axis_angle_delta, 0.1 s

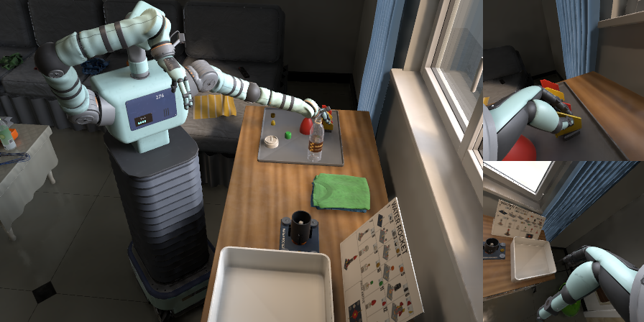R 406 -9 643, 0 0 -100, 100 0 0, 81, tips 13 -10 103, 18 89 104, 3 90 105. L 125 875 64, 37 45 -81, 77 -63 0, 0, tips 13 -34 104, 18 -44 105, 3 -46 106. Base. Camera 1364 -400 1242, -66 40 -63, 54 84 -2

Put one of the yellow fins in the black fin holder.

right position: -0.1 0.0 0.0
left position: -0.1 -2.3 3.6; rotation: 0.00 0.02 -1.00 4.0; thumb: 0.0 -0.5 -0.2; index: -0.1 0.3 -0.2; middle: 0.0 0.0 0.0
base: 0.0 0.0 0.0
